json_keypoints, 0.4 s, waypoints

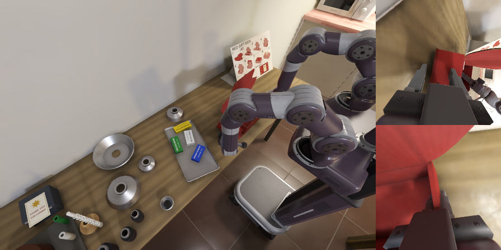R 442 -116 25, 49 3 -87, 6 -100 0, 14. L 420 197 47, 55 -62 -56, 6 -64 76, 58. Base. Camera 128 723 844, 46 -40 -79, -66 -75 -1
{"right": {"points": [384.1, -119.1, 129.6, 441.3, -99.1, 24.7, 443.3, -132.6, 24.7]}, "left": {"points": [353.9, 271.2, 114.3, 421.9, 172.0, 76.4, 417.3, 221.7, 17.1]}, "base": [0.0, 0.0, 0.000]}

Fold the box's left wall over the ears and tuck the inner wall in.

{"right": {"points": [383.0, -119.7, 122.7, 442.0, -100.7, 18.9, 444.0, -130.2, 18.9]}, "left": {"points": [354.6, 261.8, 112.2, 422.7, 162.6, 74.1, 418.1, 212.7, 14.8]}}
